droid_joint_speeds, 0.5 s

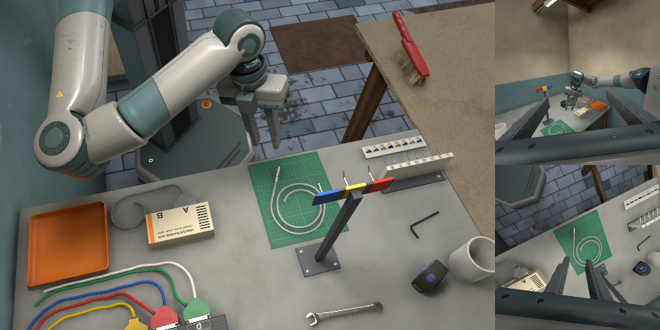R joints 58 53 -49 129 -110 105 -43, 537 -287 201, 27 3 -96, 93 27 27, 36. L joints 40 33 8 133 -65 77 -1, 433 142 494, 9 -99 -7, -99 -10 13, 128. Torso joints 777. Camera 763 -704 873, -28 44 -85, 82 58 2

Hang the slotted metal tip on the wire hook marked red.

[0.42, -0.37, -1.16, -0.39, -0.26, -0.10, 0.19, 0.77, 0.00, 0.00, 0.00, 0.00, 0.00, 0.00, 0.00, 0.00, 0.000]
